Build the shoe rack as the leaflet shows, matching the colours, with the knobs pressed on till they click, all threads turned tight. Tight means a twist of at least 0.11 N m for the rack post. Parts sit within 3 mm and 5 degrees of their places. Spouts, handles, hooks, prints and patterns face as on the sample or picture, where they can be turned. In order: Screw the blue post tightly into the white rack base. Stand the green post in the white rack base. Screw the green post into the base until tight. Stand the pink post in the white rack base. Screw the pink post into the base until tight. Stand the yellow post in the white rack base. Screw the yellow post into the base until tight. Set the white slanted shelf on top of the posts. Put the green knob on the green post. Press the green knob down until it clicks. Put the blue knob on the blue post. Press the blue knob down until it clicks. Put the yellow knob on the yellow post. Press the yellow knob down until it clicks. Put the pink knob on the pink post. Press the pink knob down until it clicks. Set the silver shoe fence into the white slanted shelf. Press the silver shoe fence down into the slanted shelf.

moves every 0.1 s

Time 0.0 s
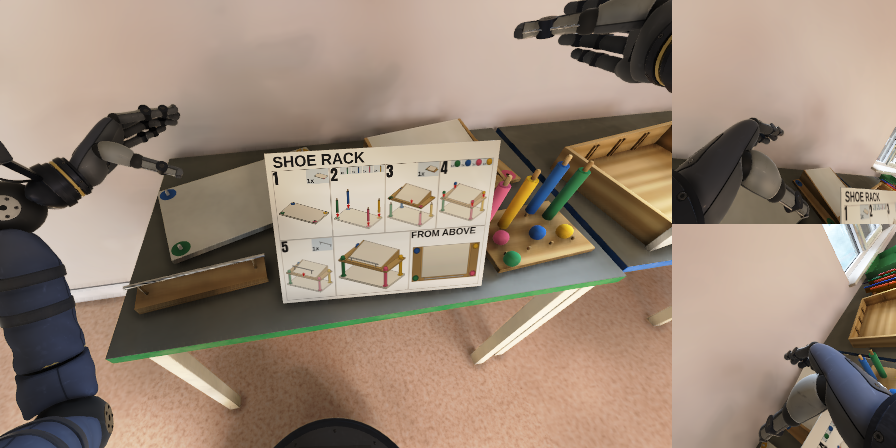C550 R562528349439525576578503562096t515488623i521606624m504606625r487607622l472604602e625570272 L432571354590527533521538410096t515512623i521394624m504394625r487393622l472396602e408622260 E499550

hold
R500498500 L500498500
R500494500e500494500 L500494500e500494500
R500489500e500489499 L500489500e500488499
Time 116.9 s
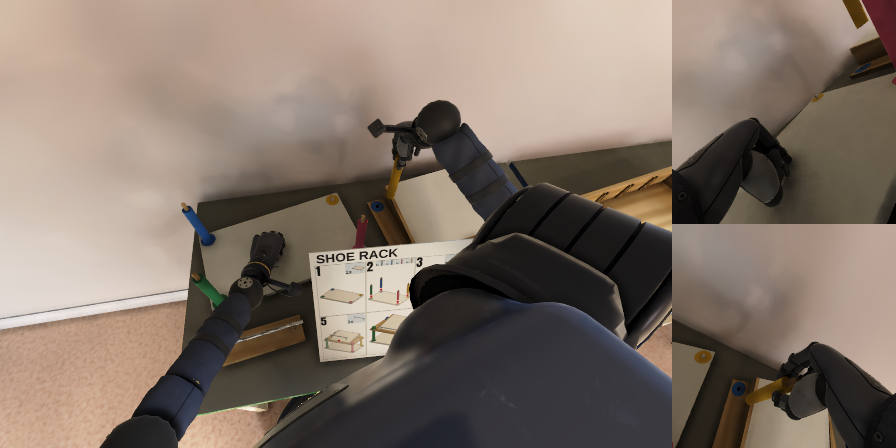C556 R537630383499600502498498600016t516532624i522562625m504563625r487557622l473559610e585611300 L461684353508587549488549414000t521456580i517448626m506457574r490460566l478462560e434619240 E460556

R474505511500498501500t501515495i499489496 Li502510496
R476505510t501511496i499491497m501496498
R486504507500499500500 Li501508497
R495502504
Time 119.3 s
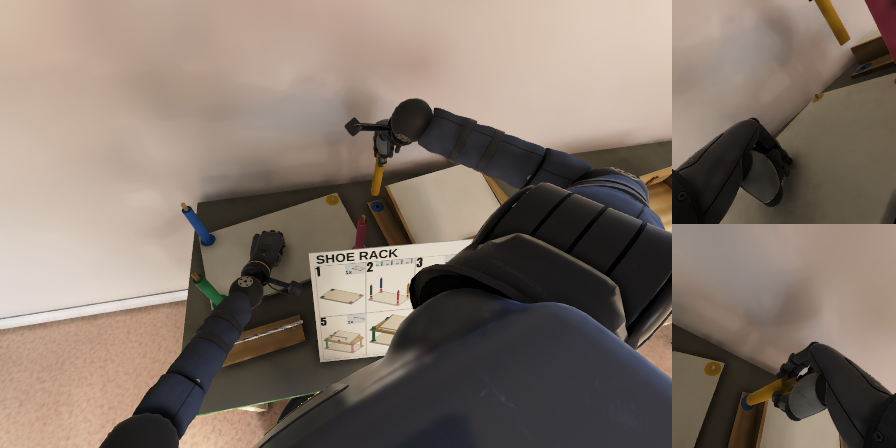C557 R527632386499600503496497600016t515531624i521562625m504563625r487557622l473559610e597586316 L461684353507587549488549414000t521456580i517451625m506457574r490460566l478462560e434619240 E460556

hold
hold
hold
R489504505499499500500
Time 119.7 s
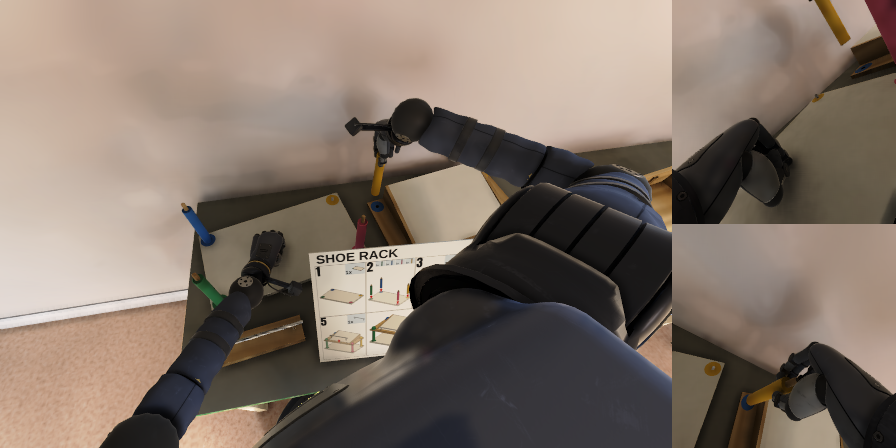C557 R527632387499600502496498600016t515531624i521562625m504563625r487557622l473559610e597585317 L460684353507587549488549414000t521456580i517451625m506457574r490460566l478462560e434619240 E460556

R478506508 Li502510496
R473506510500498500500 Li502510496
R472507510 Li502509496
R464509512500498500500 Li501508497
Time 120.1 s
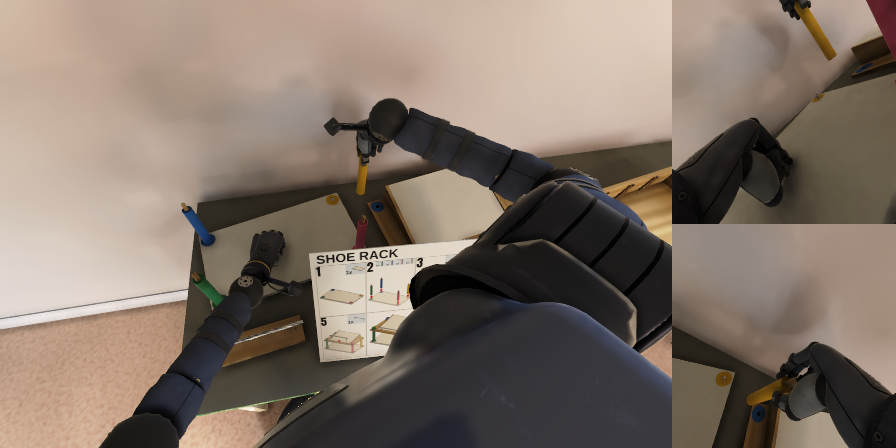C557 R515634390499600502493498600016t515531624i521562625m504563625r487557622l473559610e588592322 L460684353507587549488549414000t521456580i518452625m506457574r490460566l478462560e435619240 E460556

R455512514501497500500 Li501507497
R454517514501496501500t502513497
R460522512500496501500t502515496i499490497m500495498 Li501507497
R476523508500498500500t502517495i499489496 Li501506498
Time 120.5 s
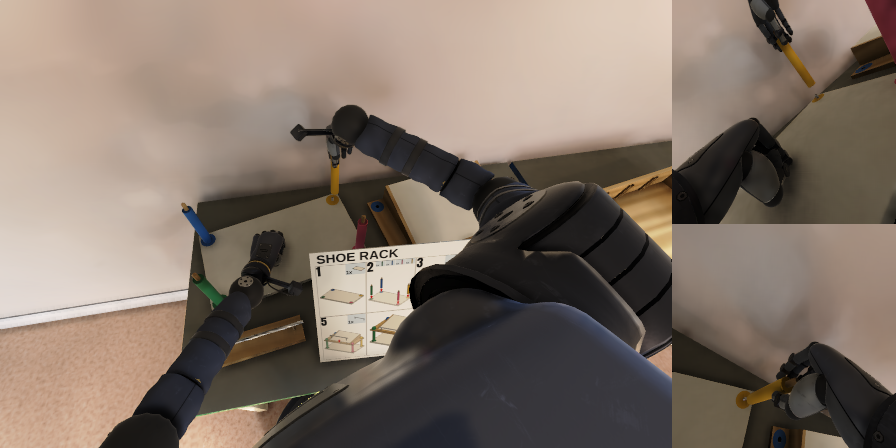C557 R497642395498600502488498599016t515531624i521562625m504563625r487558622l473559610e571602326 L461684353508587549488549414000t521456580i517452625m506457574r490460566l478462560e435619240 E460556

R492521504t502518494i499488496m500494498
R499514502 Li501505498
hold
Li501508497
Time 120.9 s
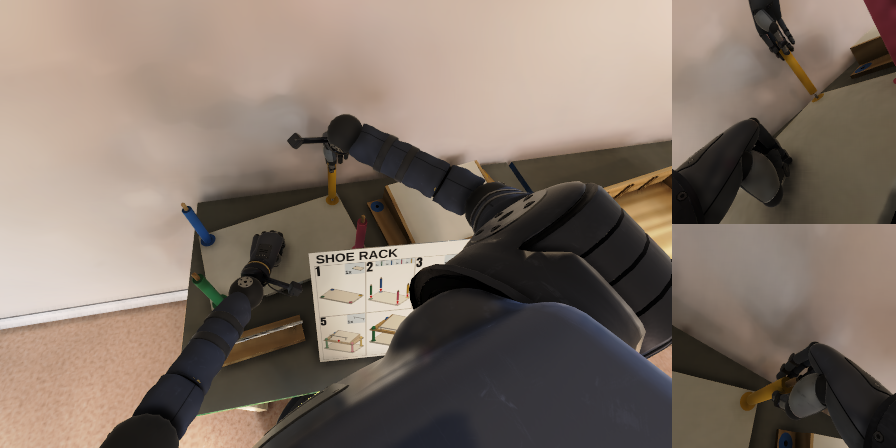C557 R496646395498600503488497599016t515532624i521562625m504562625r487557622l473559610e567604326 L460684353507587549488549414000t521456580i517451625m506457574r490460566l478462560e434619240 E460556

hold
hold
Li501506497
R500501502
R500501501 Li501505498
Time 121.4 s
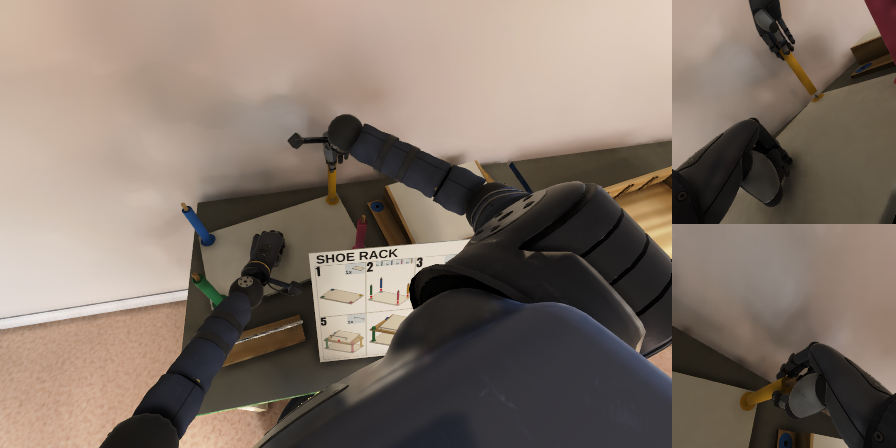C557 R496646395498600503488497599016t515532624i521562625m504562625r487557622l473559610e568604326 L461684353507587549488549414000t521456580i517451625m506457574r490460566l478462560e434619240 E460556

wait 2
Li501504498
hold
R499503503
R499506503 Li500503498
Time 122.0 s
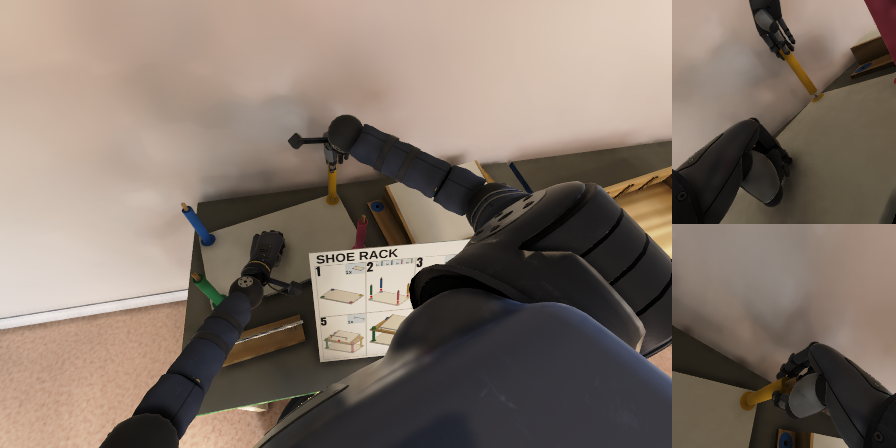C557 R496646395498600503488497599016t515532624i521562625m504562625r487557622l473559610e568604326 L461684353507587549488549414000t521456580i517451625m506457574r490460566l478462560e434619240 E460556

R498509503499499499500
R499509503t501517495 Li500503499
R499507502 Li500502499
hold
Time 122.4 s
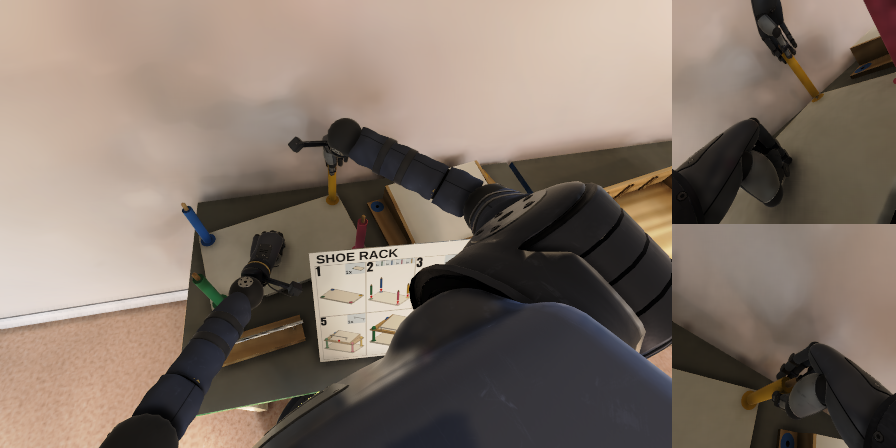C557 R496649395499600502487498599016t515532624i521562625m504563625r487557622l473559610e567605325 L461684353508587549488549414000t521456580i517450625m506457574r490460566l478462560e434619240 E460556

hold
hold
Re503493505
R499502503e507486510 Li500502499
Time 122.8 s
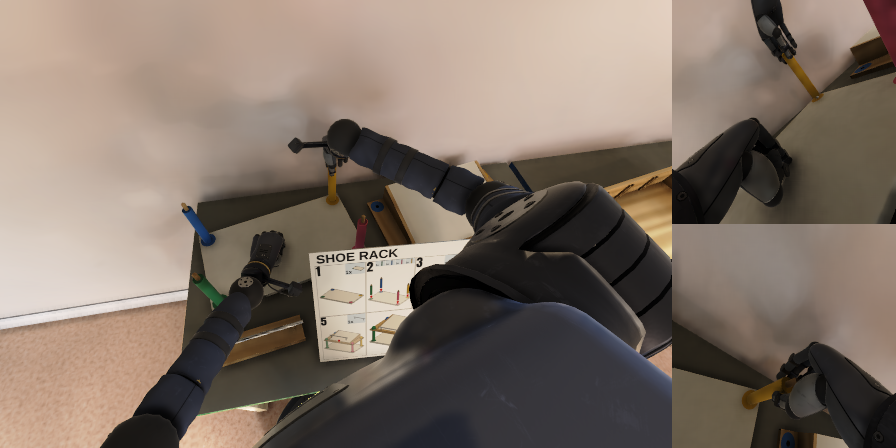C557 R496649395499600502487498599016t515532624i521562625m504563625r487557622l473559610e568604326 L461684353507587549488549414000t521456580i517450625m506457574r490460566l478462560e435619240 E460556

Re508482513
Re507481513
Re506482511 Li500502499
hold
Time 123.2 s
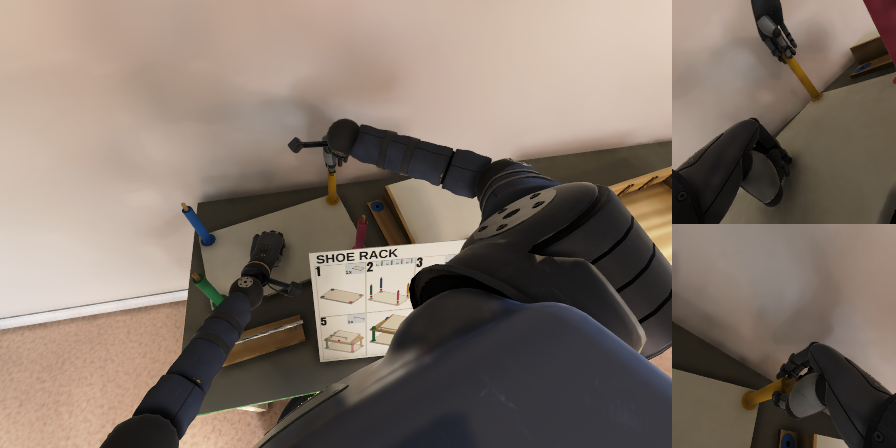C557 R496649396499600502487498599016t515532624i521562625m504563625r487557622l473559610e571596331 L461684353507587549487549414000t521456580i517450625m506457574r490460566l478462560e434619240 E460556

Li500501499
Li500501499
Li500501499
Li500501499
hold
R500505502
R500508502
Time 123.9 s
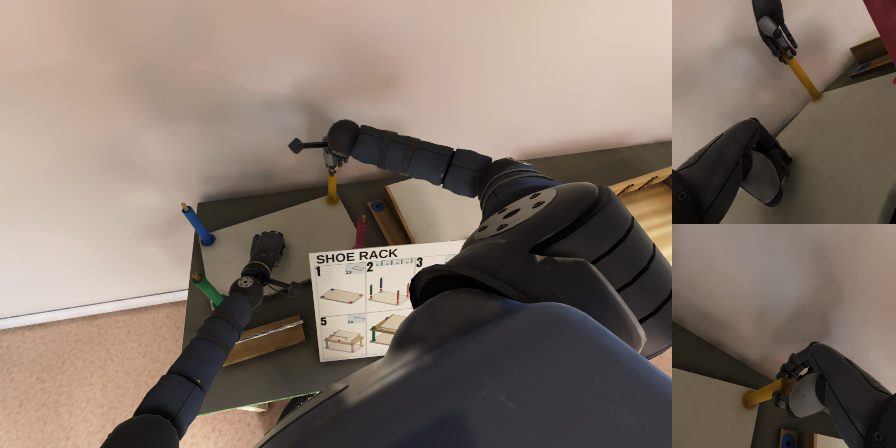C557 R496650396499600502487498599016t515532624i521562625m504563625r487557622l473559610e571596332 L461684353507587549487549414000t521456580i517450625m506457574r490460566l478462560e435619240 E460556

R499507503500506500500 Li500500499
R500506502500513500500e491506501
R500506503499517500500
R500506503499518499500
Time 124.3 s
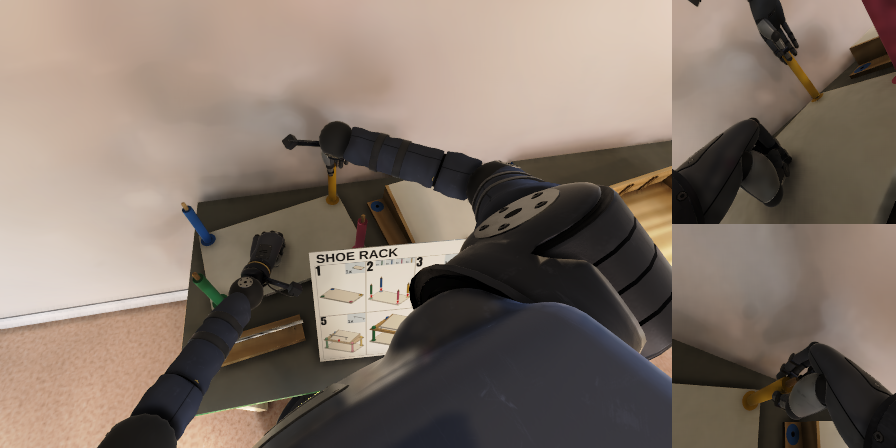C556 R496650396498600503507497600016t515532624i521562625m504563625r487557622l473559610e567597332 L461684353508587549487549414000t521456580i517449625m506457574r490460566l478462560e434619241 E460556

R500506502499519499500
R500506502499519500500 Li500502499
R500506502499514500500
hold
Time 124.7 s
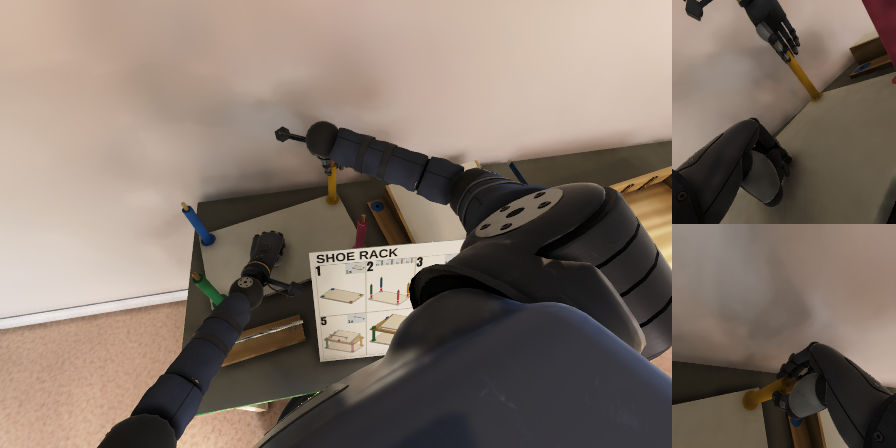C556 R496650396499600503529498596016t515532624i521562625m504563625r487557622l473559610e561601332 L461684353508587549487549414000t521456580i517449625m506457574r490460566l478462560e434619241 E460556

hold
R500502503
hold
R500503503500500500500
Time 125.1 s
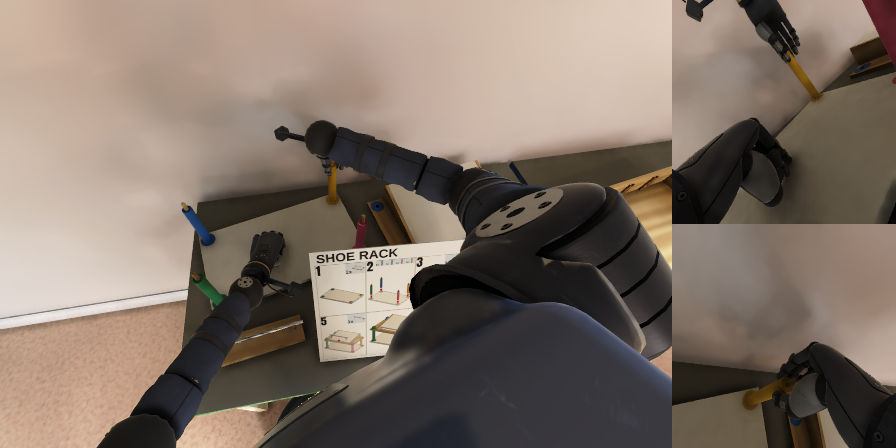C557 R496650396499600502529498596016t515532624i521562625m504563625r487557622l473559610e560601332 L461684353508587549487549414000t521456580i517449625m506457574r490460566l478462560e434619240 E460556

Li500502499
hold
R499502503
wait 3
Rt501510497i500492498m500496498
Rt500502500i500499500m500499500
Rt500499500i500501500m500501500r500501500l500501500
Rt500498500i500503500m500503500r500503500l500503500
Rt500497500i500504500m500504500r500505500l500505500
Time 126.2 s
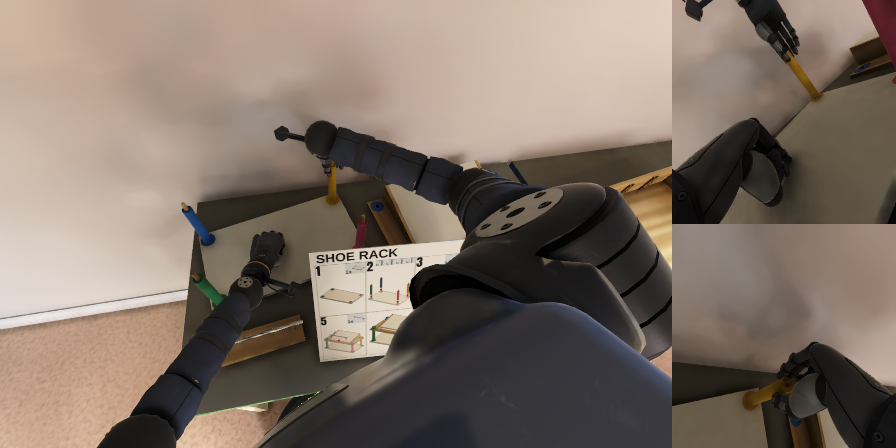C556 R496650396499600503529498596021t514529624i521564626m504565625r487559622l473561610e560601332 L461684353508587549487549414000t521456580i517449625m506457574r490460566l478462560e434619241 E460556

Rt500494500i500506500m500506500r500509500l500508500
Rt500493500i500506500m500506500r500510500l500509500
Rr500509500l500509500
Rt501498500l500507500
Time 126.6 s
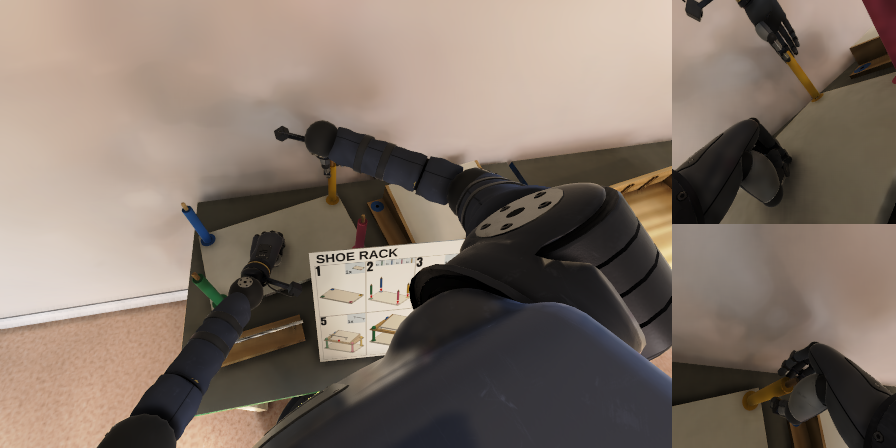C556 R496650396499600503529498596034t514522624i521571626m504571625r487571622l473572610e560601332 L461684353508587549487549414000t521456580i517449625m506457574r490460566l478462560e434619241 E460556

hold
R505503504499498499500
R518505507498493499500
R517506510497490499500
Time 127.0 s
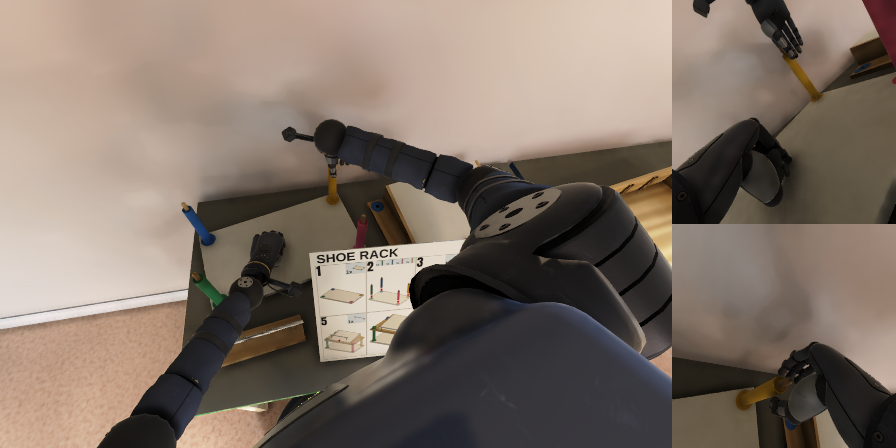C556 R501650397500600501522499597034t515522624i521571626m504572625r487572622l473574610e564600332 L461684353508587549487549414000t521456580i517449625m506457574r490460566l478462560e434619241 E460556

R488505513
R460503508
R448502491
R463502481
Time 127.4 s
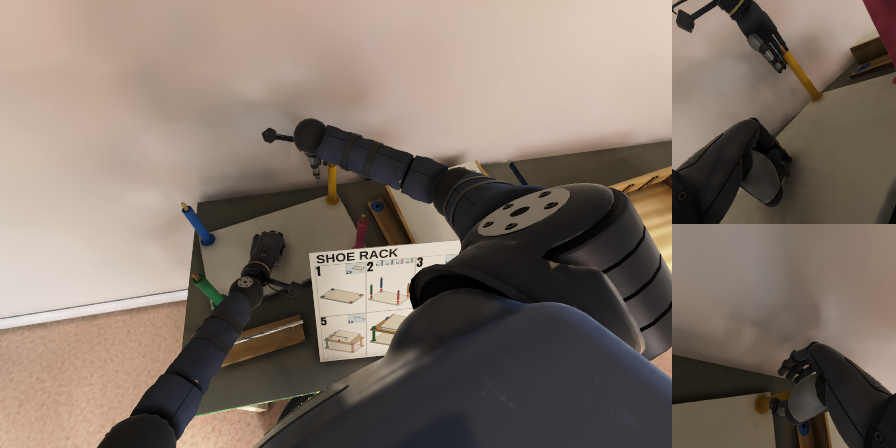C557 R486651396500600500519500598035t515522624i521571626m504572625r487572622l473574610e554602333 L461684353508587549487549414000t521456580i517449625m506457574r490460566l478462560e434619240 E460556

R503502483
R536503490e538493494
R549503491l498494500e548487494
R542503498r499492499l499497500
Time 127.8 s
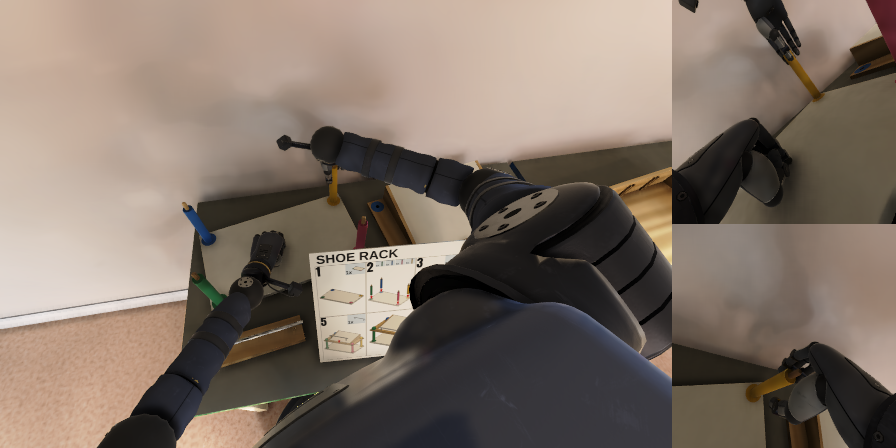C557 R498650391500600501518499598039t515522624i522578626m504574626r487573622l473575609e564600331 L461684352508587548487549414000t521456580i517450625m506457574r490460566l478462560e433619240 E460556

R522504517m500493499
R498503530i499494499m500498500 Li500501499
R475502526i500499500r500501500
R459502509r500501500
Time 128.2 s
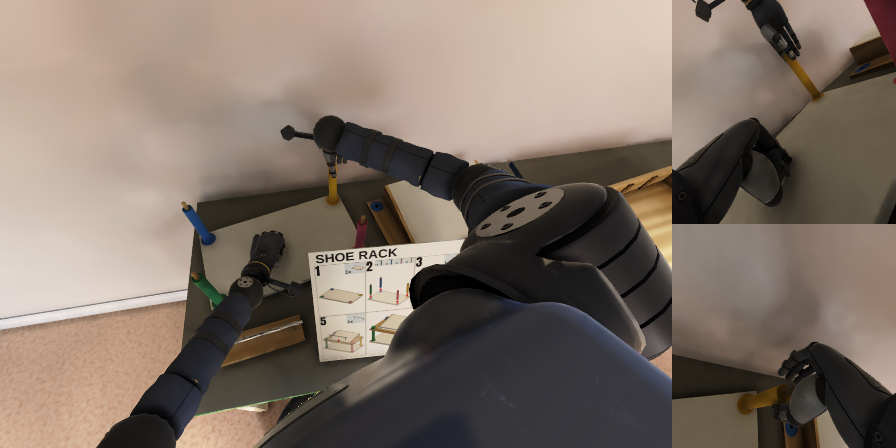C556 R495651400500600499519500598039t511517625i521571626m504571625r487572622l472574609e562600333 L460684353507587549487549414000t521456580i517449625m506457574r490460566l478462560e433619241 E460556

R452502490t506506500
R466503480
R503502483
R535502489e539493494
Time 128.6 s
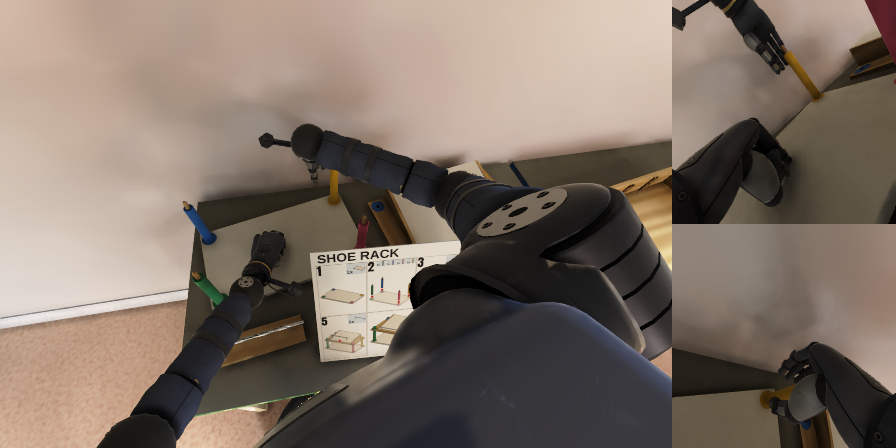C557 R489651393500600501518499598034t515523624i521571626m504571625r488576622l474579609e555603332 L462684352508587549487549414000t521456580i517450625m506457574r490460566l478462560e434619240 E460556

R549503491
R543503498r500492499
R523503517
R499503530i499495499r500499500 Li500501499
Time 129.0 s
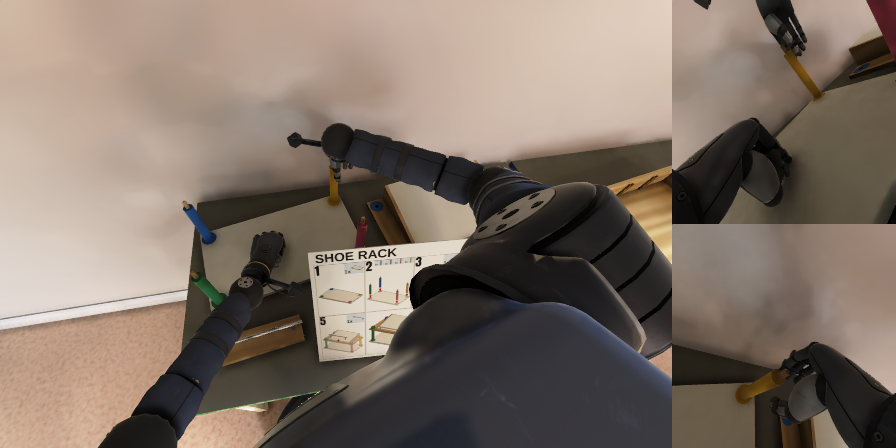C556 R502651396500600500519500598034t515523624i521572626m504571625r488571622l472574609e567599331 L460684353507587548487549414000t521456580i517449625m506457574r490460566l478462560e433619241 E460556

R474502526
R459503509
R452502491i500501500
R467502480
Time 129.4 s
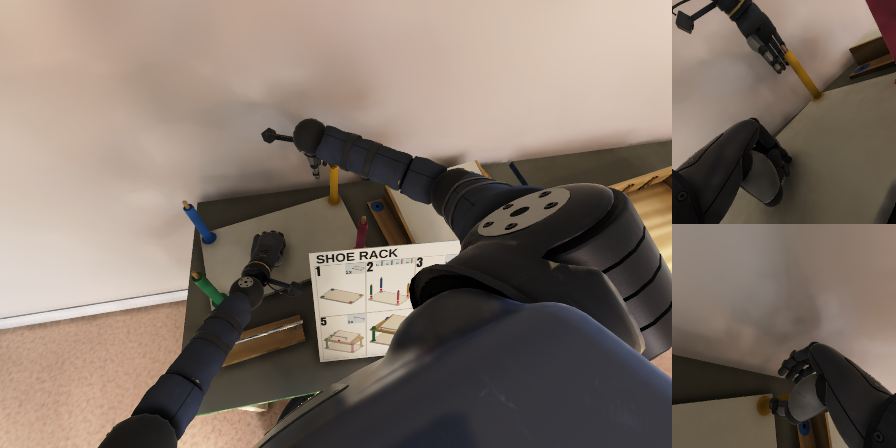C557 R486651396500600500519500598034t515522624i521571625m504571625r487572622l472574609e553603333 L461684353508587548487549414000t521456580i517449625m506457574r490460566l478462560e434619240 E460556

R503501483e513500496
R535502490
R549503492
R543504498
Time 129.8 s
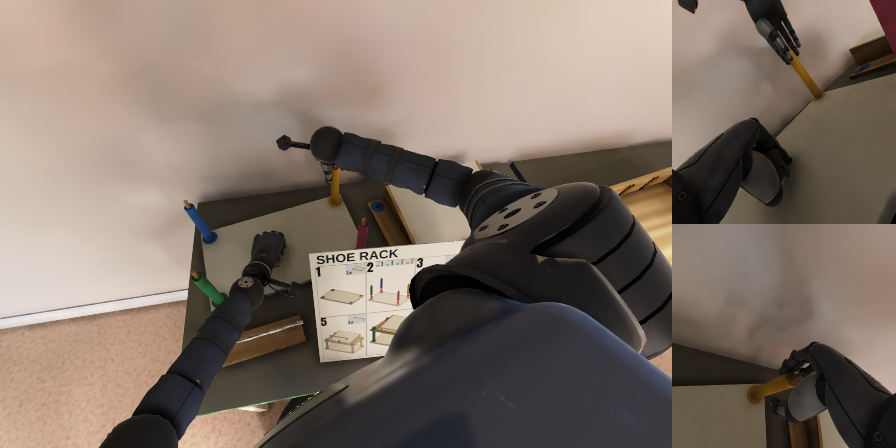C557 R498651391500600501519499598037t515523624i522575626m504574626r487573622l473574609e564601330 L461684352508587548487549414000t521456580i517450625m506457574r490460566l478462560e434619240 E460556

R523504517
R499503530i499495500
R474502525i500498500
R458502509t501501500
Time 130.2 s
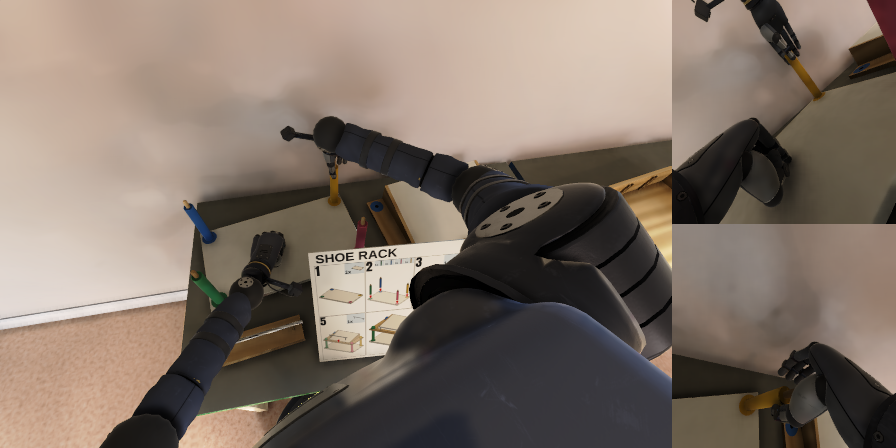C556 R498651399500600499519501598041t509516625i521571626m504571625r487572622l472574609e561600332 L461684353507587548487549414000t521456580i517448626m506457574r490460566l478462560e434619241 E460556

R452502491t507508500
R467502480t502503500i500501500e481508499
R503501483e513500497 Li501503499
R535502490 Li501504498
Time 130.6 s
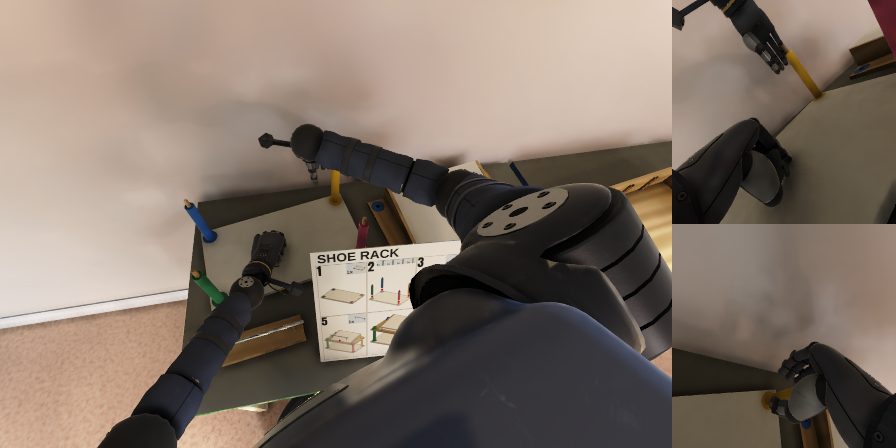C557 R489651393500600501519499598034t515523625i521571626m504571625r488573622l476579609e555603332 L462684353508587549487549414000t521456580i517449625m506457574r490460566l478462560e435619240 E460556

R549503493
R539503496l497496500
R508503509l499499500
R486503518i499495500
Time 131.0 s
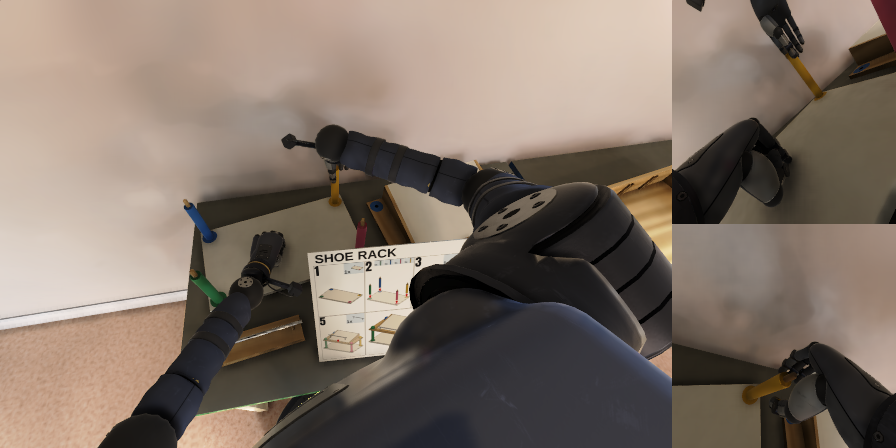C556 R497651394500600500519500598034t515523625i521572626m504571625r487572622l472573609e565600331 L460684353507587548487549414000t521456580i517449625m506457574r490460566l478462560e433619241 E460556

R486502514i500498500
hold
hold
R501502502
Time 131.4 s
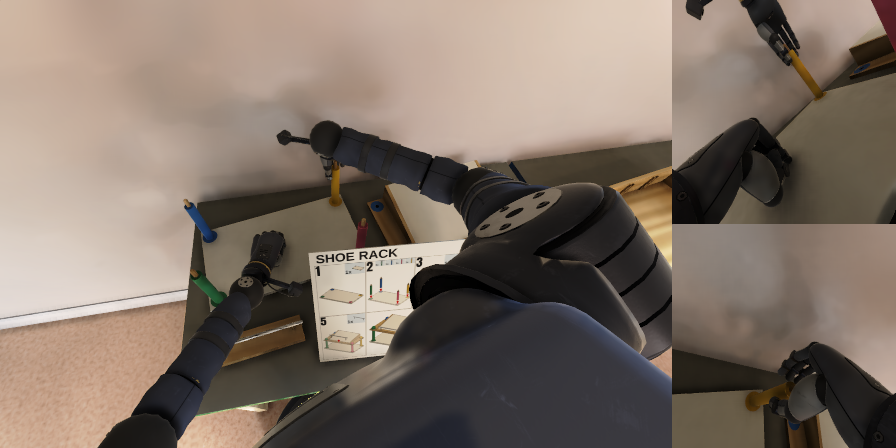C557 R496651395500600500519500598034t515523625i521571626m504571625r487572622l472573609e562601331 L461684353508587549487549414000t521456580i517449625m506457574r490460566l478462560e434619240 E460556

hold
R498503503
R497503503 Li500503499
hold
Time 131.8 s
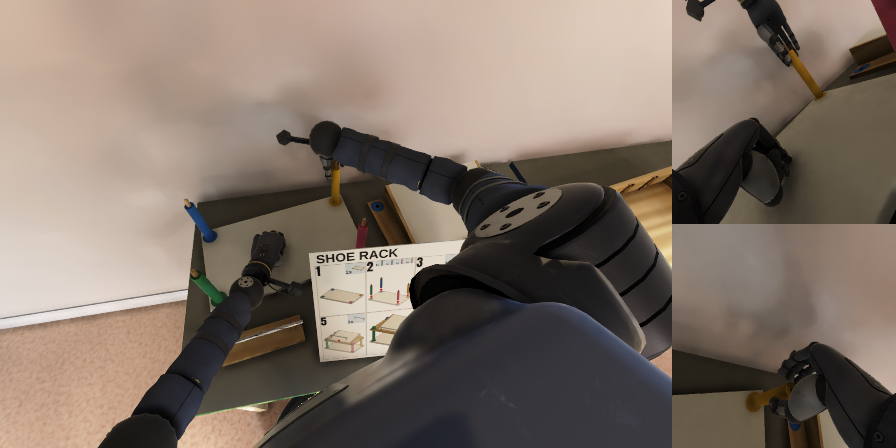C557 R496651396500600500519500598034t515523625i521571626m504571625r487572622l472573609e562601331 L461684353508587549487549414000t521456580i517449625m506457574r490460566l478462560e434619240 E460556

hold
R497504509
R491505512
R475504498 Li500504498
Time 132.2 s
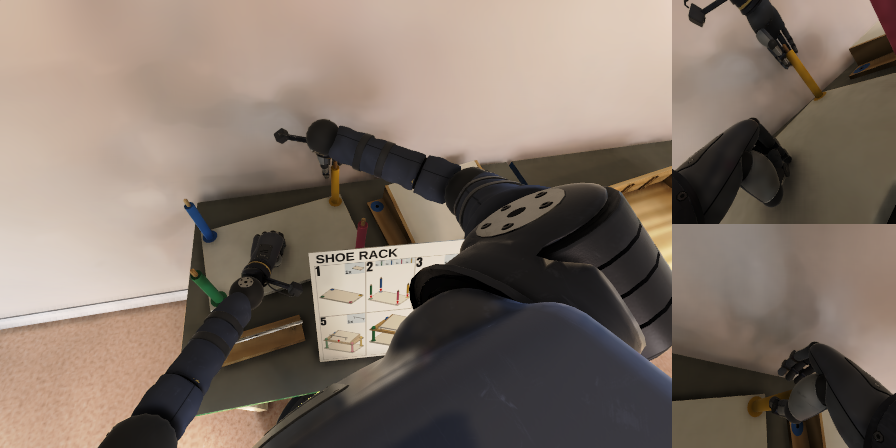C557 R493652398500600500519500598034t515523625i521571626m504571625r487572622l472573609e559601332 L461684353508587548487549414000t521456580i517448626m506457574r490460566l478462560e434619240 E460556

R467502482500499500500
R493501480500494500500e510500497
R528501487500489500500
R548502494499487500500l499495500 Li500504498
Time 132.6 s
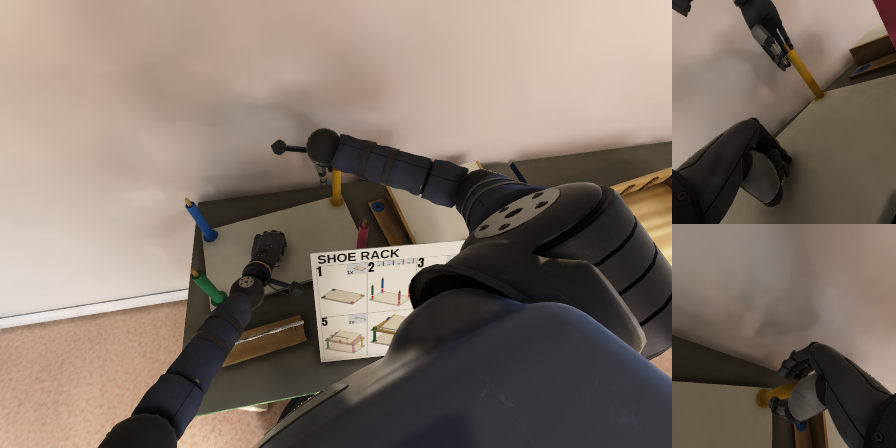C557 R495651390500600501507499600035t515523625i521571626m504573626r488577623l473575609e563601330 L462684352508587549487549414000t521456580i517450625m506457574r490460566l478462560e435619240 E460556

R548503498499487500500
R520503508499487499500
R489503515499488499500i498495499
R482502513500493500500i499496499
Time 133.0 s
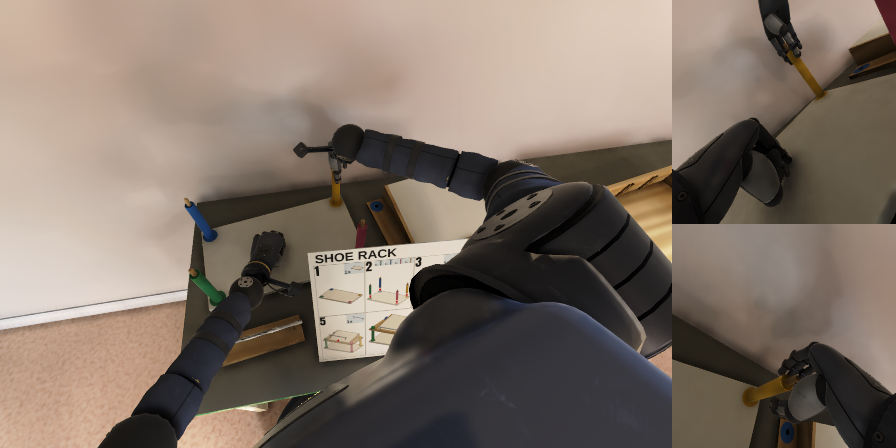C557 R498652394499600500488500599034t515523625i521571626m504571625r487572622l473573609e573595330 L461684353508587549487549414000t521456580i517450625m506457574r490460566l478462560e434619240 E460556

R492502506i500499500l500501500
hold
Li500503499
hold
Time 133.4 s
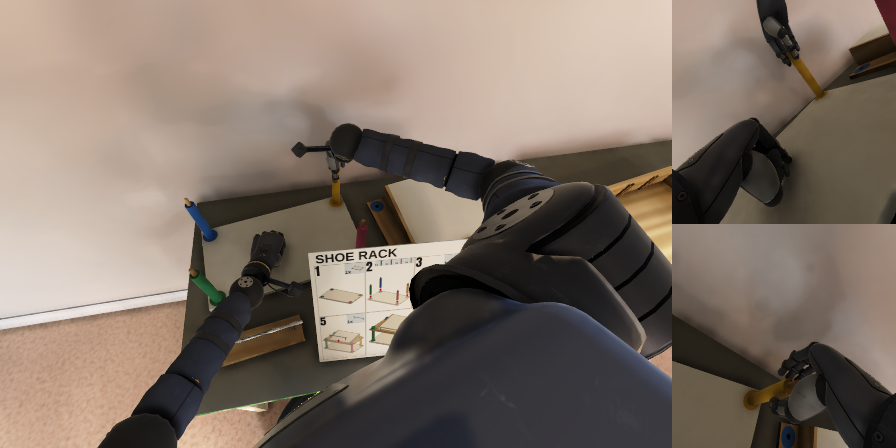C557 R498652394500600501488499599034t515523625i521571626m504571625r487572622l473574609e571596331 L461684353508587548487549414000t521456580i517449625m506457574r490460566l478462560e433619240 E460556

hold
R501500502t500506500i500494500m500495500r500495500l500495500
R503498501
R503499501t500506500i500493500m500495500r500494500l500495500
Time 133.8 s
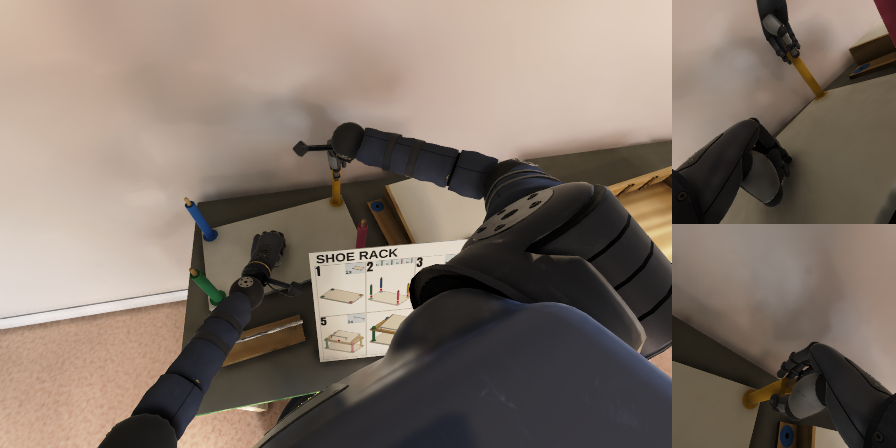C557 R499651394500600501488499599024t516528625i521566626m504567625r487567622l473570609e573595331 L461684353508587548487549414000t521456580i517449625m506457574r490460566l478462560e434619240 E460556

Rt499505500i500493500m500495500r500494500l500495500
R499502502t499505500i500494500m500495500r500494500l500495500
Rt499500500i500499500m500495500r500494500l500495500
Ri500500499m500495500r500494500l500495500
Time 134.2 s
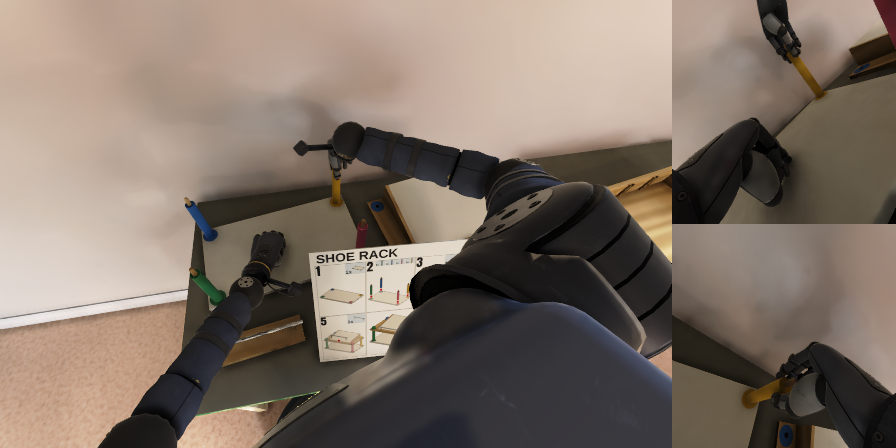C557 R499651394500600501488499599019t515529625i521563626m504562626r487560622l473564609e573595331 L461684353508587548487549414000t521456580i517448626m506457574r490460566l478462560e434619240 E460556

Rt501509498i499493498m500498499r500494500l500492500 Li501505498
R499503502499501500500t502522493i499485496m501496498
R499502502499503500500t503530489i499482494m501494497
R499502502500505500500t503528489
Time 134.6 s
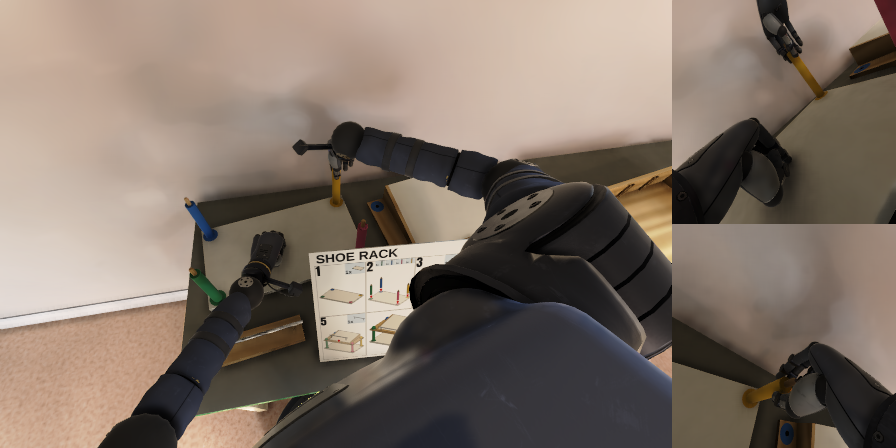C557 R499651394500600500491500600015t514531625i522562626m504562625r487555622l473557609e573595331 L461684353508587549487549414000t521456580i517449625m506457574r490460566l478462560e434619240 E460556

R499502502500508500500m500493497
R500502503499510499500m500492497
R499502503499512499500
R500502503500515500500t506530488i498481493m501490496
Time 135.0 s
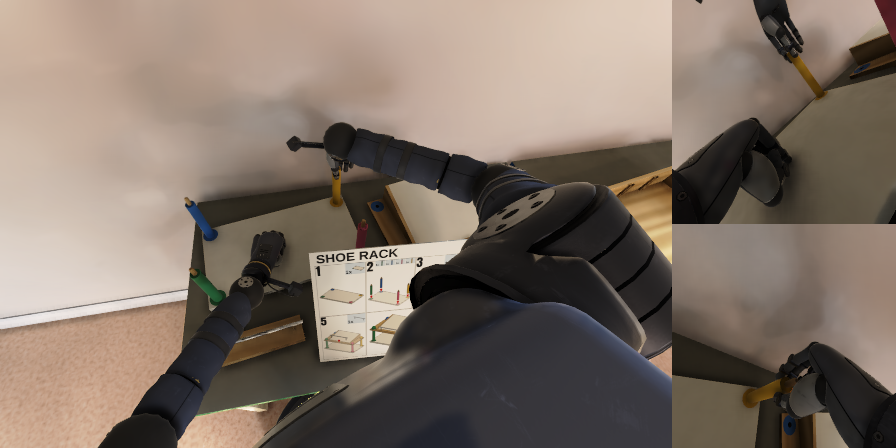C557 R499651394500600500508500600015t512532624i522561626m504562626r487555622l473557609e569598330 L461684353508587549487549414000t521456580i517449625m506457574r490460566l478462560e434619240 E460556

R500502503500516500500t508533485i498480492m501489495
R500502503500517500500t509536483i498478491m501488494e485506502 Li501506498
R500502503499517500500t510536483
R500502503499516499500
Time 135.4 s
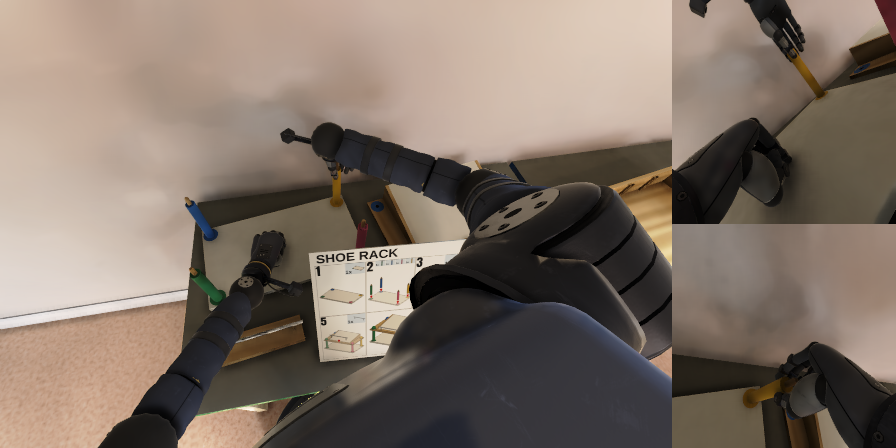C557 R499651394499600500532500595014t511532624i523560626m504562625r487555622l473557609e563601331 L461684353508587549487549414000t521456580i517449625m506457574r490460566l478462560e434619240 E460556

R500502503500516499500m500488495
R500502503500517500500
R500502503499517500500t513535484i497480492
R500502503499517499500t515534485i497481492
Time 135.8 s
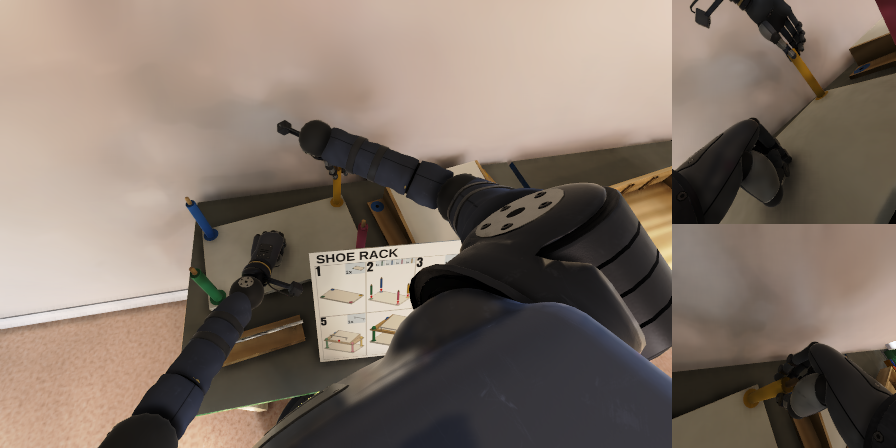C557 R499651394500600500554500584013t508533624i524559626m504562625r487555622l473557609e556604331 L461684353508587549487549414000t521456580i517449626m506457574r490460566l478462560e434619240 E460556

R500501502500516499500t517533485 Li501506497
R500501502500510500500t517532486i495483493
Rt518531486i495484493m501488495
Rt519531487 Li501507497
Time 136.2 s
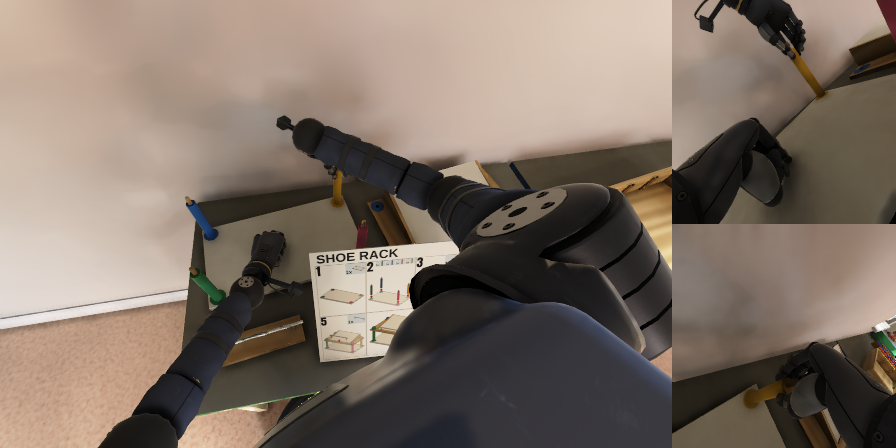C557 R499651394500600501564500577014t508532624i522559626m504563626r487555622l473557609e552605331 L461684353508587549487549414000t521456580i517449625m506457574r490460566l478462560e434619240 E460556

Rt520531487i498484493m501489495
Rt516528489i498485494m501490496
R499502502499497500500t509513497i499493498m500495498 L496504497
R499502503499493500500t499500500i499500500m499500500 L496493497
